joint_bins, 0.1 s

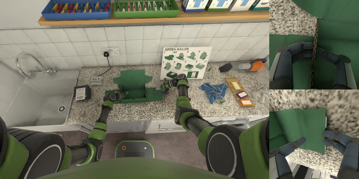R joints 16 24 53 54 -99 69, 568 -224 20, -2 31 -95, 5 -95 -31, 44, tips 0 -29 130, 12 32 132, -12 32 132. L joints -7 -2 83 47 -47 63, 583 114 11, 64 5 -77, 6 -100 -1, 0, tips 0 6 127, 12 -8 129, -12 -9 128. Torso joints 816. Base. Head 0 60. Camera 96 -3 895, 50 0 -87, 0 -100 0

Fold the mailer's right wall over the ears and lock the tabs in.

127 127 133 129 127 132 57 128 128 128 128 127 128 128 127 128 128 128 128 128 128 128 1 128 128 128 128 128 128 128 128 128 128 128 128 128 128 128
